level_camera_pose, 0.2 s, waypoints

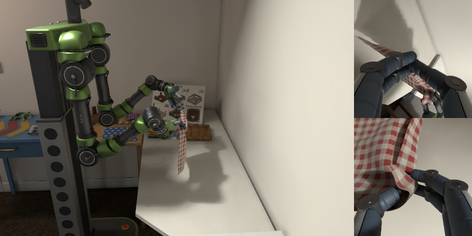R 24 608 1336, 64 24 73, 12 -97 21, 0, tips 0 -4 141, 12 5 144, -12 4 144. L 24 580 1565, 58 72 -39, 55 -70 -46, 0, tips 0 3 142, 12 -4 145, -12 -7 146. Base. Camera 914, 0 38 92, 100 0 0
R506652584564524573512403521000t500500500i500500500m500500500 L506645641558572461555430454000t500500500i500500500m500500500 B500500500

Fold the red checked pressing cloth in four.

R506650584558528577516404523000t500518489i500485492m500485492 L504648641557571458555429455000t500494497i500505498m500508496
